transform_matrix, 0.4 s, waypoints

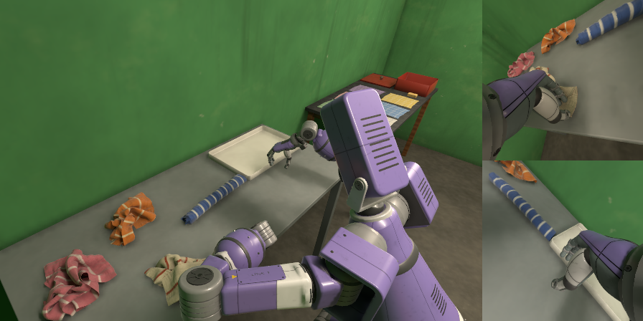R 574 -306 953, 0 0 -100, 94 35 0, 54, tips 15 12 124, 21 81 125, 4 81 125, -12 81 122. L 426 195 855, 3 1 -100, -89 -46 -3, 18, tips 15 -31 124, 21 -64 125, 4 -64 125, -12 -64 122. Base. Camera 5 653 1702, 53 -64 -56, -75 -66 5
right matrix: -0.348 0.938 -0.003 0.574 0.938 0.348 -0.001 -0.306 0.000 -0.003 -1.000 0.953; gripper: 0.054; thumb: 0.015 0.012 0.124; index: 0.021 0.081 0.125; middle: 0.004 0.081 0.125; ring: -0.012 0.081 0.122
left matrix: 0.459 -0.888 0.032 0.426 -0.888 -0.459 0.014 0.195 0.002 -0.034 -0.999 0.855; gripper: 0.018; thumb: 0.015 -0.031 0.124; index: 0.021 -0.064 0.125; middle: 0.004 -0.064 0.125; ring: -0.012 -0.064 0.122
base: 0.000 0.000 0.000

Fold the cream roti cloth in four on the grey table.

right matrix: -0.348 0.938 -0.003 0.575 0.938 0.348 -0.001 -0.305 0.000 -0.003 -1.000 0.953
left matrix: 0.460 -0.887 0.031 0.431 -0.888 -0.460 0.015 0.196 0.001 -0.035 -0.999 0.854; gripper: 0.031; thumb: 0.016 -0.021 0.124; index: 0.021 -0.067 0.125; middle: 0.004 -0.067 0.125; ring: -0.012 -0.068 0.122
